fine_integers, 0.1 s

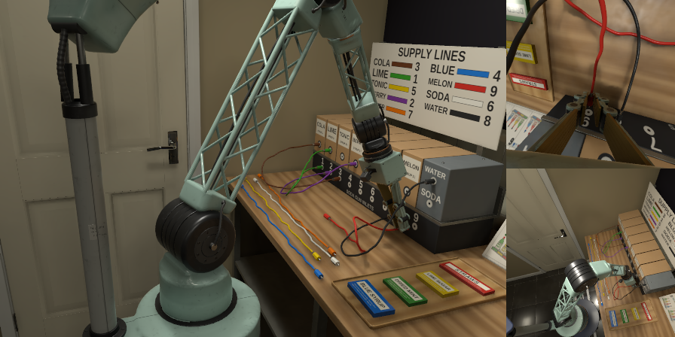R 164 -696 69, -20 -34 -92, 98 -1 -21, 15. Base. Camera -791 156 638, 89 -32 -32, -33 -94 2
16447,-69628,6865,20771,21409,-5984,1451,0,0,0

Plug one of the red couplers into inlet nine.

16410,-70689,6865,20768,21408,-5988,0,5,-5,-3
